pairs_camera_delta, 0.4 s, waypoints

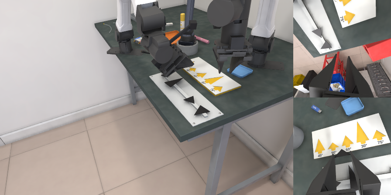R 155 -135 763, 63 42 65, 36 58 -73, 39. L 228 -82 599, 7 88 47, 99 1 -16, 27. Camera 446, -9 -79 -61

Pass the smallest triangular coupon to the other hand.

R: position x=+7 y=-11 z=+37 rotation rx=-1.5 ry=-9.0 rz=+6.9 grip=-1 | L: position x=+15 y=+11 z=-15 rotation rx=+2.0 ry=+3.1 rz=+0.3 grip=+1
